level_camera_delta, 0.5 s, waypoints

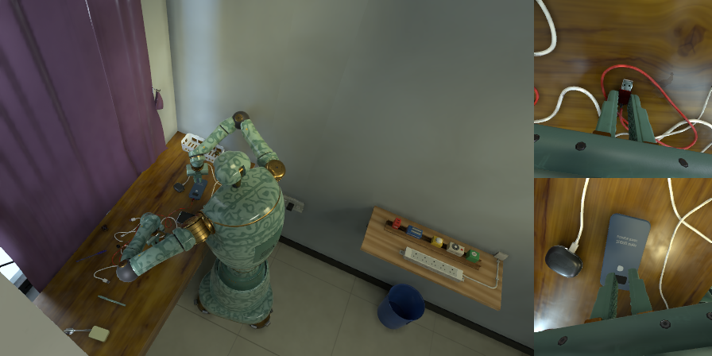R -171 1768 1281, 0 100 1, 98 0 18, 16. L -352 1849 930, 0 100 0, -56 0 -83, 14. Base. Camera 2120, 10 80 60, 99 -12 0

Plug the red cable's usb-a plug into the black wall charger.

R499499500500500500500 L496500492500500500515 B500500501
